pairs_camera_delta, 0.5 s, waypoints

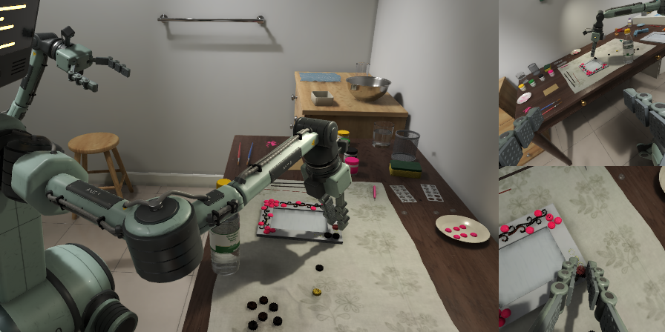R 189 114 854, 30 71 64, 67 32 -67, 15. L -367 -231 1069, 86 49 -17, -43 48 -77, 116. Camera 517, 1 -90 -43

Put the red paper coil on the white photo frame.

R: position x=+7 y=+1 z=+8 grip=-1 | L: position x=+0 y=+0 z=+0
